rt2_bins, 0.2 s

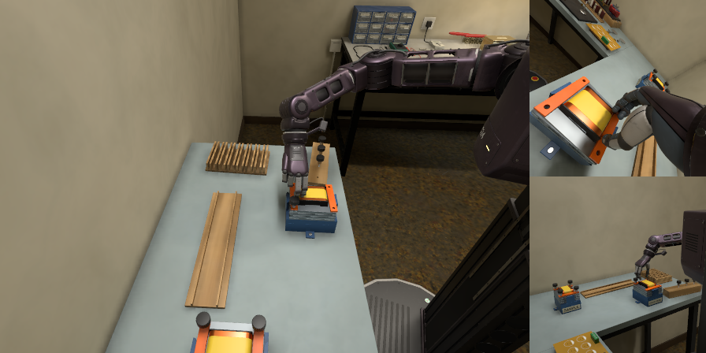R 494 78 121, 0 0 -100, -37 93 0, 36, tips 12 13 105, 20 65 105, 5 59 104, -9 34 55, -18 33 50. Base. Camera 382 653 662, 25 -71 -66, -94 -34 1

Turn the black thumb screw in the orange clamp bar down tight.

0 128 128 128 128 128 128 121 128 128 128 128 128 128 129 130 128 128 128 128 128 128 128 128 128 128
